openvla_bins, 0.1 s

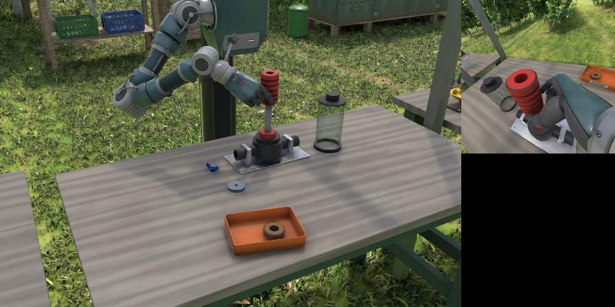R 109 -168 1434, 60 42 68, 56 38 -73, 31, tips 16 14 124, 15 75 126, 7 45 63, -10 43 56, -22 42 51. Base. Camera 738, -1 -88 -47

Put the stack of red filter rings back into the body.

128 129 128 128 128 128 41 128 128 128 128 128 128 128 128 128 128 128 128 128 128 128 128 128 128
